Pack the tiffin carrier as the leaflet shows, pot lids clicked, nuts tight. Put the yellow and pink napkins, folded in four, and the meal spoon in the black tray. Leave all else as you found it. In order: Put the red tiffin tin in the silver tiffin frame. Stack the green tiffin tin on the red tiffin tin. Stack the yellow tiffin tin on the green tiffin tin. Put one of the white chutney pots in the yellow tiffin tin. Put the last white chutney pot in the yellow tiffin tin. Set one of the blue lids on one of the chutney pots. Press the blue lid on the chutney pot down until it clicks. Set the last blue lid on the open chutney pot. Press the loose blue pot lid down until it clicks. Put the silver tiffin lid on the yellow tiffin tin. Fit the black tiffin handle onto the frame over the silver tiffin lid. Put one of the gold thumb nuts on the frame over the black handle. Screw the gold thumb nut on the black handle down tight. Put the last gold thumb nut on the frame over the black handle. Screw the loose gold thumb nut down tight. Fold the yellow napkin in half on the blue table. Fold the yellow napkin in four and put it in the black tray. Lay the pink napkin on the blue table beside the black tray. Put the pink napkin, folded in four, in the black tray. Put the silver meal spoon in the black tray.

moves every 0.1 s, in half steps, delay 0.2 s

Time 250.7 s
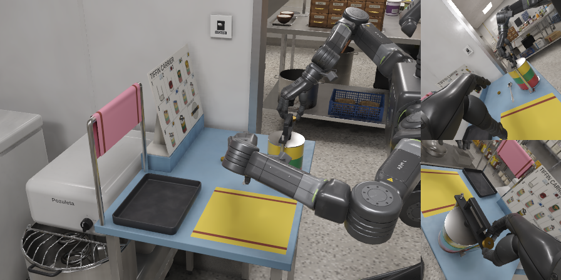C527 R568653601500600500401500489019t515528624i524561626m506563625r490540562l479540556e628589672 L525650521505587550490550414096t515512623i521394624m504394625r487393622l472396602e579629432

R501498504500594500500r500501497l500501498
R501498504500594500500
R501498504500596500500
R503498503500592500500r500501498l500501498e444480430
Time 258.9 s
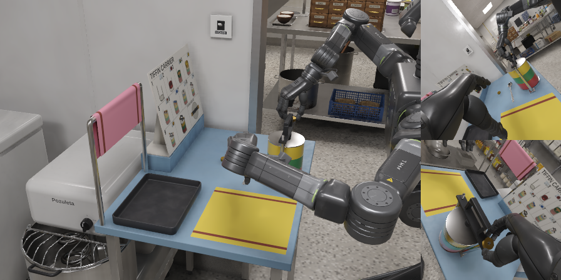C527 R568653601500600500403500477022t515526624i524564626m506564626r490540566l479539559e631591675 L525650521506586550490550414096t515512623i521394624m504394625r487393622l472396602e579629432

Rt500507499i499497499m500497499r500500499l500500499
Rt501514497i499495498m499493498r500500497l500500497
Rt501510498i499496499m499495499l501500497
R501498502500514500500t501511497i499496498m500495498r500500497
R501498502500540500500t501511497i499495498r500500497l501501498
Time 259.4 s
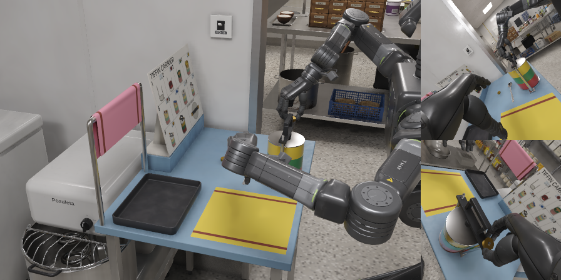C527 R568653601500600500403500477020t515528624i524562625m506563625r490540564l479539557e631591675 L525650520506586550490550414096t515512623i521394624m504394625r487393622l472396602e579629432

R501498502500566500500l501501498
R501498502500582500500r500500497l500500498e436460448
R501498502500592500500t501511497m500494497r500500497l500500498
R501498504500596500500t501512497l500500498e426458424
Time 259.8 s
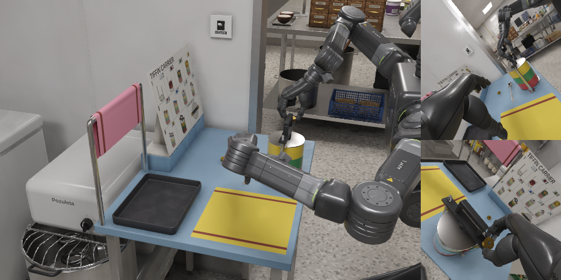C527 R568653601500600500402500518020t515528624i524563625m506564625r490540561l479540554e623586668 L525650521506587550490550414096t515512623i521394624m504394625r487393622l472396602e579629432

R501498504500596500500t501514496i499493498m499493497r500501497l500501498
R503498503500596500500t502515496
R503498503501586502500t502516495l500501499
R503498503501572502500i498493498m500493497r499501499l500501499e465482445
